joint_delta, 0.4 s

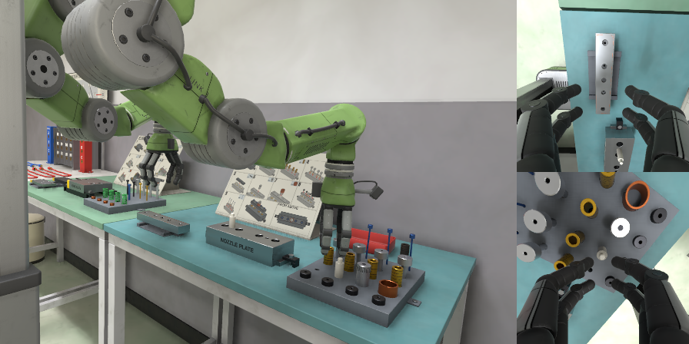R joints 7 -28 73 56 135 126 -84, 451 -246 68, 0 0 -100, -85 -53 0, 24, tips 18 -20 147, 18 20 147, -18 20 146, -18 -20 147. L joints 22 -26 76 62 123 144 -79, 431 336 129, 0 0 -100, 100 0 0, 60, tips 18 38 147, 18 -38 147, -18 -38 147, -18 38 147. Torso joints 826. Base. Camera -197 -546 299, 78 62 -12, 63 -78 6

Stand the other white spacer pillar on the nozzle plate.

R499515458500525458527501t500500500i500500500m500500500r500500500 L500500500500500500500501t500500500i500500501m500500501r500500501
